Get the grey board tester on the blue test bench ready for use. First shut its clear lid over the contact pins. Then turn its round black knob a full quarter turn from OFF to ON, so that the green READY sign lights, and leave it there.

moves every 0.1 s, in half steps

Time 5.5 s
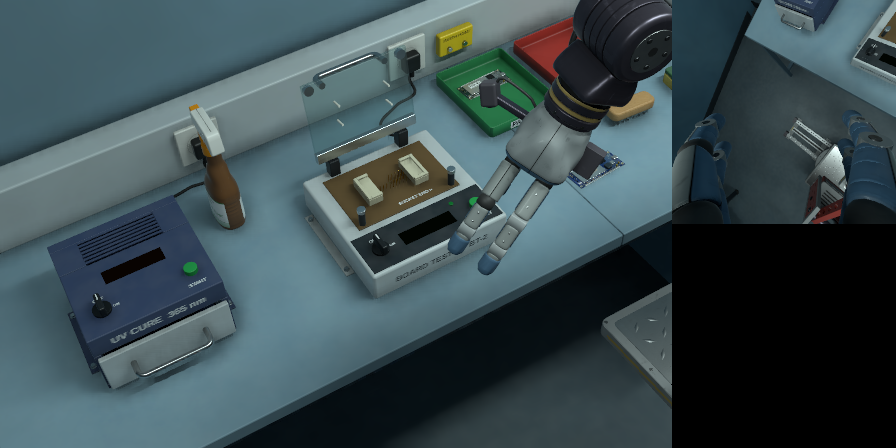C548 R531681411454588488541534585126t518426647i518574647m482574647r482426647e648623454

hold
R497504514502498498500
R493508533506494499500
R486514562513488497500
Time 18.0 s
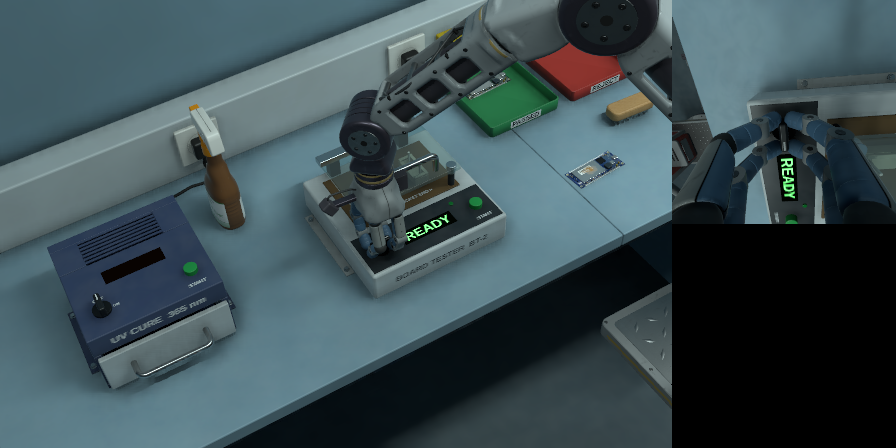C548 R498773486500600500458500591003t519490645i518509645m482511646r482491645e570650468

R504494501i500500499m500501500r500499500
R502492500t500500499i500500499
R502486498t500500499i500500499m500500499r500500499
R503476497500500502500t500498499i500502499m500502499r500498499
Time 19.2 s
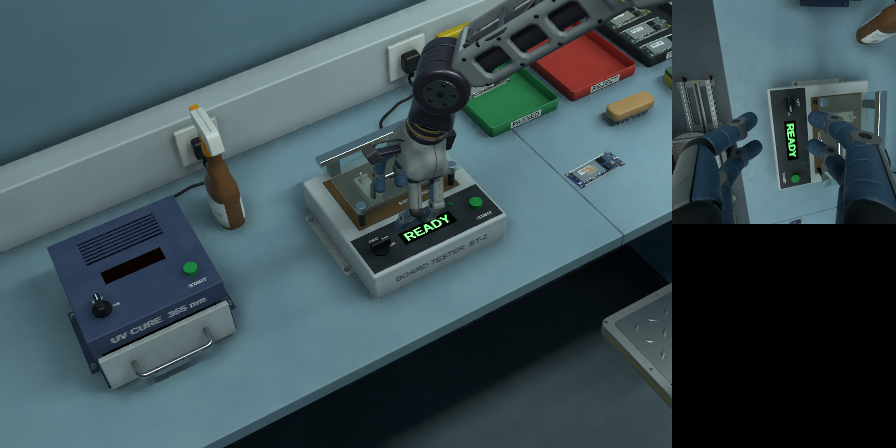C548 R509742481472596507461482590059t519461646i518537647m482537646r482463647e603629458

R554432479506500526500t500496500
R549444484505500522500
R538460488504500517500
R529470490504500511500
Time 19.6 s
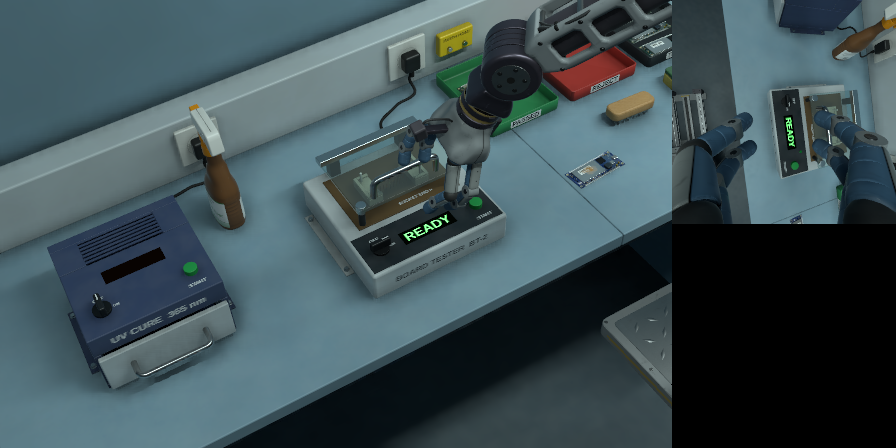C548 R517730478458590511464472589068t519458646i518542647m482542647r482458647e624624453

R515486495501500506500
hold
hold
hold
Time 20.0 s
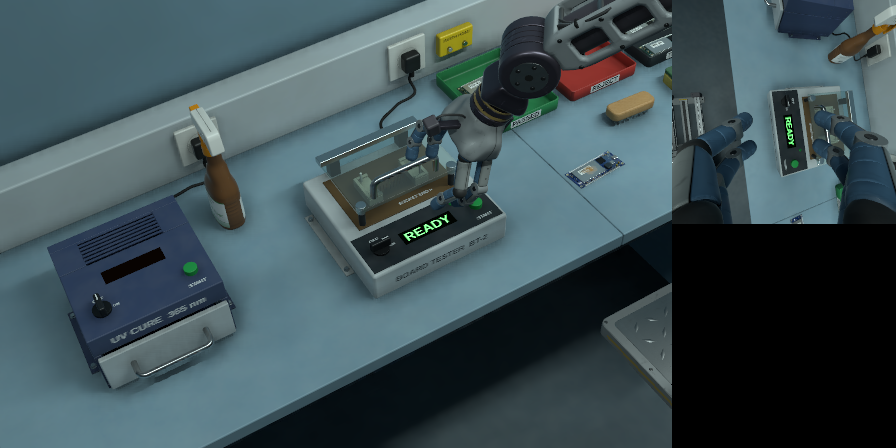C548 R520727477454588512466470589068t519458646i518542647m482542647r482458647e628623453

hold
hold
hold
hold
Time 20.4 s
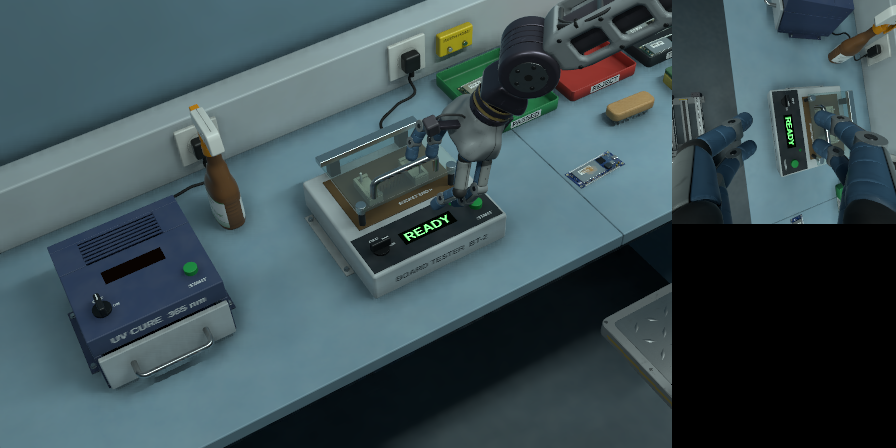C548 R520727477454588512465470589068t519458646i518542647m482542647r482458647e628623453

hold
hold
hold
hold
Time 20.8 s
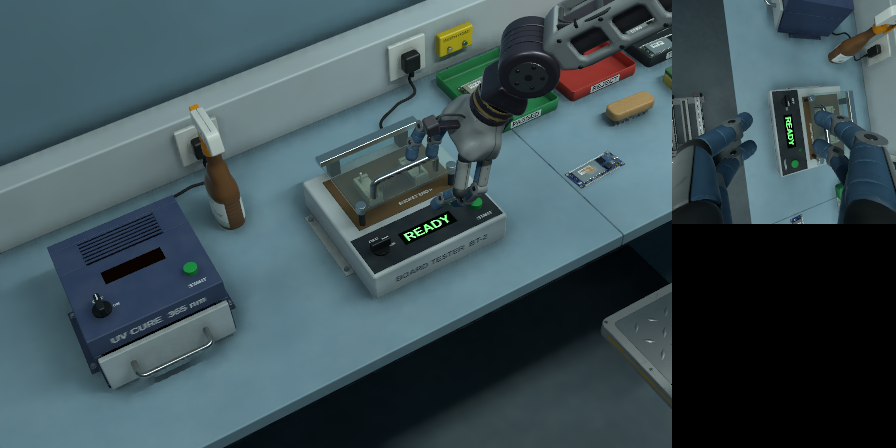C548 R520727477454588512465470589068t519458646i518542647m482542647r482458647e628623453

done
